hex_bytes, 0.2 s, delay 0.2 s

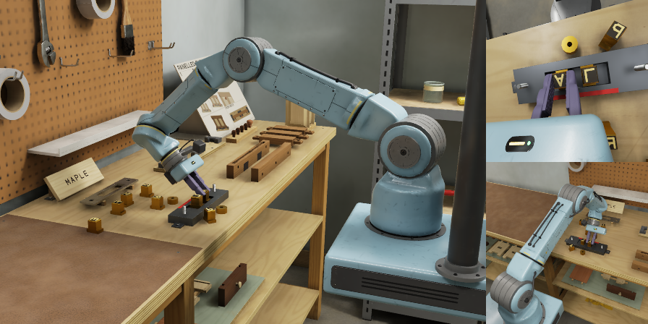R -98 510 1475, 65 72 -25, -35 0 -93, 19. Base. Camera 551, 0 28 96, 100 -1 0

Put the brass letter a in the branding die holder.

800800800800800800878800800800
